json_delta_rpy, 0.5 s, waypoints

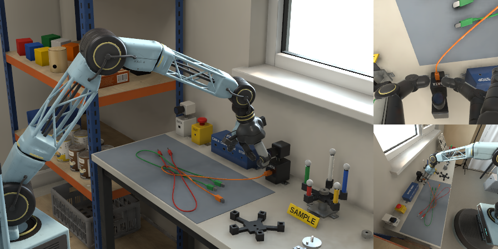R 804 -319 838, 30 -7 -95, 31 95 3, 24, tips 0 -25 158, 30 125 156, 0 22 160, -30 125 157. Camera -642 -1431 1688, 66 66 -37, 71 -71 0

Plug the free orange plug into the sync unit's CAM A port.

{"arm": {"position": {"x": -71.6, "y": 8.9, "z": 8.0}, "rotation": {"roll": 12.2, "pitch": -15.9, "yaw": -32.4}, "grip": 0.15, "thumb": {"thumb_x": 0.0, "thumb_y": -0.5, "thumb_z": 0.4}, "index": {"index_x": 0.0, "index_y": -0.5, "index_z": 0.5}, "middle": {"middle_x": 0.0, "middle_y": 0.1, "middle_z": -0.1}, "ring": {"ring_x": 0.0, "ring_y": -0.9, "ring_z": 0.9}}}
